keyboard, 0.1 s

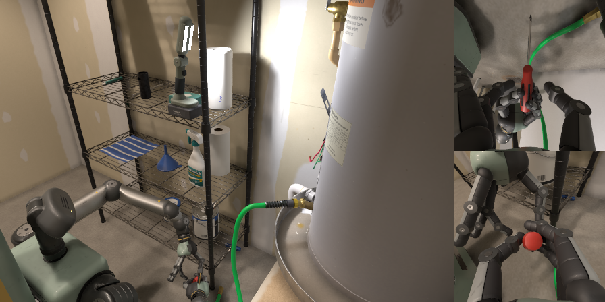R -139 1111 852, -17 48 86, 98 11 14, 14, tips 0 -16 144, 23 1 142, 0 16 145, -23 14 146. L -157 1118 892, 25 75 -61, 88 9 47, 50, tips 0 34 145, 23 -101 131, 0 -33 146, -23 -102 130. Camera 1355, 0 48 88, 100 0 0

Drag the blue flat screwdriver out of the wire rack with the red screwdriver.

R> x14 L> d1 f7 s4
